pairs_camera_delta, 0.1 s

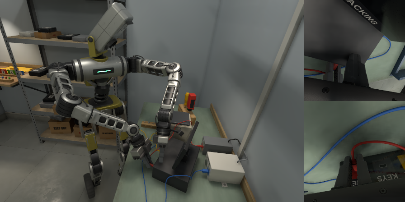R -12 316 822, 39 89 23, 44 -40 80, 10. L 44 277 777, -8 100 3, -7 2 -100, 0. Base. Camera 697, 5 -88 -47

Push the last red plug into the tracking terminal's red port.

R: position x=+7 y=+3 z=-4 rotation rx=-0.4 ry=+0.1 rz=-0.6 grip=-10 | L: position x=-5 y=+15 z=+14 rotation rx=+2.0 ry=+0.1 rz=+0.5 | base forward=+0 left=+0 turn_left=+0.0
